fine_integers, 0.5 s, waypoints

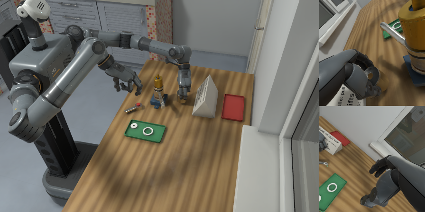R 508 -144 355, 0 0 -100, 100 0 0, 64, tips 17 6 124, 27 86 125, 6 86 125, -13 40 67. L 673 191 68, 0 -1 -100, -31 95 -1, 46, tips 17 -15 123, 26 -78 125, 6 -77 125, -13 -42 57. Base. Camera 852 -929 1077, -19 69 -70, 97 23 -4
50806,-14396,35489,-22218,-22209,11,6373,1690,618,12398,2716,8634,12472,560,8648,12459,-1308,3997,6677,67263,19107,6782,4947,-30964,111,4586,1683,-1514,12350,2637,-7792,12466,560,-7708,12478,-1347,-4196,5692,0,0,0

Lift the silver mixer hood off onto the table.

50768,-14421,35531,-22218,-22202,8,6388,1701,596,12397,2723,8606,12470,560,8669,12461,-1307,3994,6612,67209,19040,4417,4976,-31000,104,3139,1883,-3992,11932,2540,-6523,12271,560,-6440,12167,-1323,-4116,5737,4,0,1
